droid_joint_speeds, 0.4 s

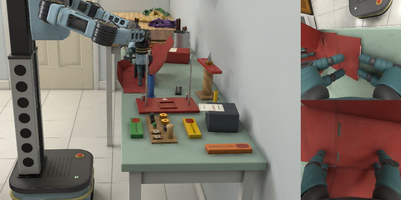R joints 73 34 -91 92 75 -80 -37, 477 -118 14, 1 0 -100, -11 99 0, 112, tips 19 -67 131, 19 68 130, -19 66 131, -19 -67 131. L joints 51 57 -70 95 100 -62 -66, 454 172 8, -3 -56 -83, 3 83 -56, 26, tips 19 22 110, 19 -20 109, -19 -20 109, -19 22 110. Torso joints 655. Base. Camera 326 -2090 644, 9 93 -35, 100 -9 2

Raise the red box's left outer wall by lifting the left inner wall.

[0.00, 0.01, 0.00, 0.00, 0.00, 0.00, -0.01, 0.00, 0.000, 0.000, 0.000, 0.000, -0.005, 0.000, 0.000, 0.000, 0.000, 0.000, 0.000, 0.000, 0.00, 0.03, 0.07, 0.05, 0.17, -0.01, -0.05, 0.80, 0.000, -0.006, -0.001, 0.000, 0.000, 0.000, 0.000, 0.000, 0.000, 0.000, 0.000, 0.000, 0.000, 0.000, 0.000, 0.000]
